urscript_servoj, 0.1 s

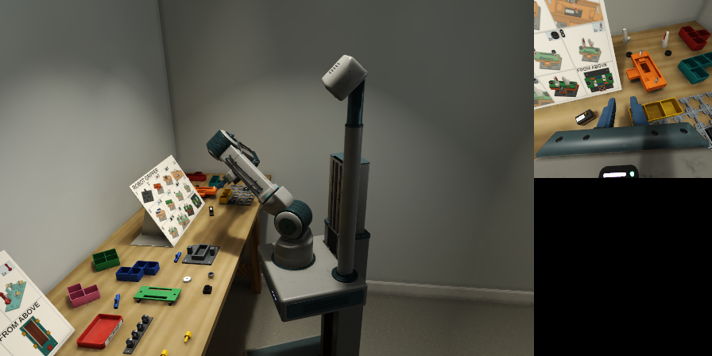R joints 39 50 -64 107 104 74 64, 256 -577 112, 65 -40 -65, -52 -85 0, 26. Torso joints 479. Base. Camera 416 1083 771, -22 -91 -35, -97 24 -2
servoj([0.6820, 0.8650, -1.1238, 1.8616, 1.8218, 1.2899, 1.1148])
rq_move(196)
set_torso([0.479])
set_base([0.000, 0.000, 0.0000])

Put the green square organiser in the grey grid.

servoj([0.4870, 0.7632, -1.2096, 2.0164, 1.8334, 1.1693, 1.1622])
set_base([0.000, 0.000, -0.0002])
